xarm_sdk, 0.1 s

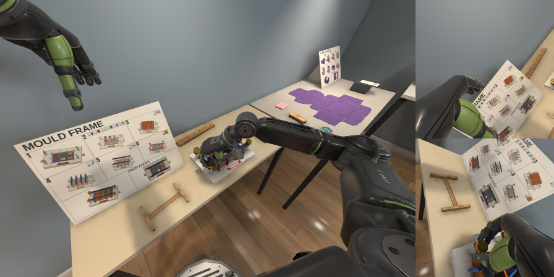R 439 -140 87, 0 0 -100, 46 89 0, 16, tips 10 31 123, 25 61 125, 7 63 125, -10 42 56, -22 42 51. L 443 126 424, 0 0 -100, -100 0 0, 96, tips 15 12 123, 21 -106 124, 4 -106 125, -13 -107 122, -28 -104 102. Base. Camera 102 -25 551, 70 -22 -68, -29 -96 0
right.set_servo_cartesian([439.1, -140.1, 87.0, -179.9, 0.2, 152.8])
right.set_gripper_position(143)
right.move_thumb(10.0, 30.7, 123.4)
right.move_index(24.6, 61.2, 124.9)
right.move_middle(7.2, 62.7, 125.1)
right.move_ring(-10.3, 42.5, 56.1)
right.move_little(-21.7, 41.5, 51.3)
left.set_servo_cartesian([443.0, 126.3, 424.1, 179.9, 0.0, -89.9])
left.set_gripper_position(850)
left.move_thumb(15.1, 12.0, 123.1)
left.move_index(21.1, -105.7, 124.2)
left.move_middle(4.0, -106.2, 125.3)
left.move_ring(-12.5, -106.9, 121.5)
left.move_little(-28.1, -104.4, 102.2)
base.move(0.0, 0.0, 0.0)

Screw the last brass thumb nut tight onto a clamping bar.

right.set_servo_cartesian([439.2, -140.1, 86.8, -179.8, 0.1, 144.8])
right.set_gripper_position(9)
right.move_thumb(25.9, 60.7, 110.4)
right.move_index(21.4, 48.0, 119.7)
right.move_middle(5.5, 47.9, 118.4)
right.move_ring(-10.4, 43.1, 56.0)
right.move_little(-21.3, 41.5, 51.3)
left.set_servo_cartesian([443.0, 126.3, 424.1, 179.9, -0.1, -89.9])
base.move(-0.1, 0.0, 0.0)
